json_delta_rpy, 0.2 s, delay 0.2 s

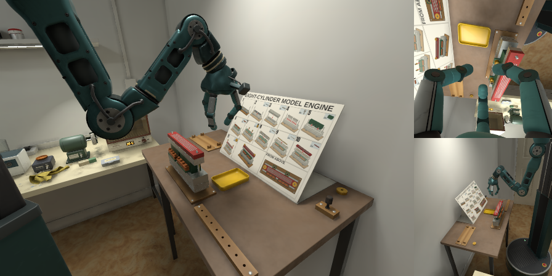R 348 -223 232, 12 14 -98, -51 86 6, 39, tips 0 -28 152, 24 14 152, -24 14 152. Base. Camera -160 -418 395, 85 39 -37, 39 -92 -7

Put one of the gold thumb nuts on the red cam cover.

{"arm": {"position": {"x": 4.6, "y": -47.7, "z": 19.7}, "rotation": {"roll": 3.6, "pitch": -2.4, "yaw": -7.4}, "grip": 0.28}}
